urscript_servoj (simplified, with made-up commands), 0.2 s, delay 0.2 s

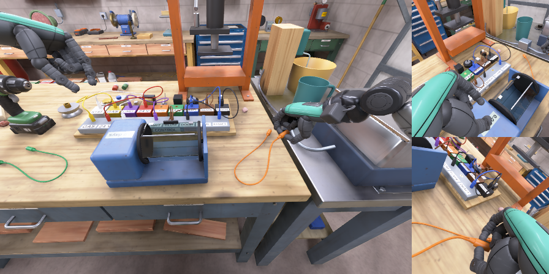R joints 46 51 -27 115 67 -73 8, 515 -163 98, 6 14 -99, 81 57 13, 2, tips 18 34 106, 18 59 109, 6 44 67, -10 42 60, -22 40 54. L joints 16 100 15 107 129 -71 12, 426 297 280, -16 -45 -88, -95 31 1, 10, tips 15 -29 124, 15 -65 126, 7 -43 74, -10 -40 66, -22 -39 59. Torso joints 248. Base. Head 7 34. Camera 141 10 408, 75 10 -66, 12 -99 -1
right: servoj([0.8083, 0.8865, -0.4782, 2.0087, 1.1751, -1.2769, 0.1469])
right: rq_move(250)
right: set_thumb([0.018, 0.034, 0.106])
right: set_index([0.018, 0.059, 0.109])
right: set_middle([0.006, 0.044, 0.067])
right: set_ring([-0.010, 0.042, 0.060])
right: set_little([-0.022, 0.040, 0.054])
left: servoj([0.2733, 1.7380, 0.2665, 1.8594, 2.2559, -1.2333, 0.2089])
left: rq_move(228)
left: set_thumb([0.015, -0.029, 0.124])
left: set_index([0.015, -0.065, 0.126])
left: set_middle([0.007, -0.043, 0.074])
left: set_ring([-0.010, -0.040, 0.066])
left: set_little([-0.022, -0.039, 0.059])
set_torso([0.248])
set_base([0.000, 0.000, 0.0000])
set_head([0.1181, 0.5994])

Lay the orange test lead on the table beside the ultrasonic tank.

right: servoj([0.7825, 0.8741, -0.5463, 1.8972, 1.1761, -1.2881, 0.0258])
right: rq_move(255)
right: set_thumb([0.019, 0.038, 0.104])
right: set_index([0.019, 0.055, 0.107])
right: set_ring([-0.010, 0.042, 0.059])
right: set_little([-0.021, 0.040, 0.053])
left: servoj([0.2746, 1.7371, 0.2662, 1.8598, 2.2553, -1.2342, 0.2096])
left: rq_move(227)
left: set_index([0.015, -0.064, 0.126])
left: set_ring([-0.010, -0.041, 0.065])
left: set_little([-0.021, -0.039, 0.059])
set_base([0.000, 0.000, -0.0001])
set_head([0.1157, 0.5994])
